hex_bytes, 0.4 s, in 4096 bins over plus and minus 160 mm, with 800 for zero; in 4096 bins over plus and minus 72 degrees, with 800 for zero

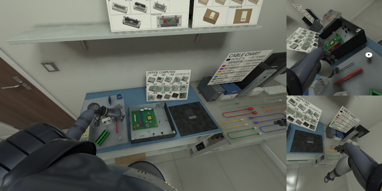R 513 354 107, 0 100 0, 37 0 93, 96, tips 15 -12 123, 21 106 124, 4 106 125, -13 107 122, -28 104 102. L -188 696 341, 10 99 3, -98 11 -19, 15, tips 15 -32 124, 24 -62 125, 6 -61 126, -10 -40 66, -21 -39 59. Base. Camera 788, 0 76 65, 100 0 0

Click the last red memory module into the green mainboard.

80080080080080080000080080080080080080080080080080080080080080080082B9B190D7FD7F97E3D91800800800800800800800800800800800800800800800800800800
